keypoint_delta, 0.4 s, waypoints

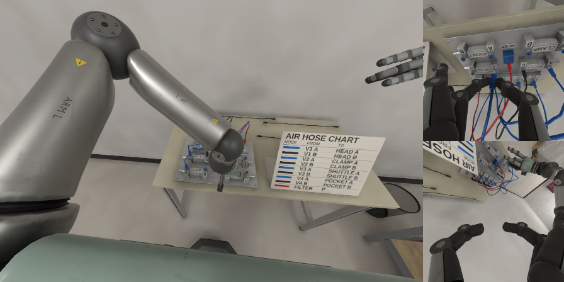R 437 190 386, -74 62 28, -61 -44 -66, 30, tips 0 -25 129, 23 103 129, 0 23 130, -23 102 129. L 61 527 314, 14 88 45, -95 0 30, 6, tips 0 12 144, 23 -85 142, 0 -11 146, -23 -84 143. Base. Head 6 49. Camera 1555, 0 76 65, 100 0 0

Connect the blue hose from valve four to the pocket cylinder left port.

R501500500502503503497499497t500500500i500499500m500500500r500500500 L518551526506499500495499503t500484492i500500500m500526486r500495497 B500500500 E500499
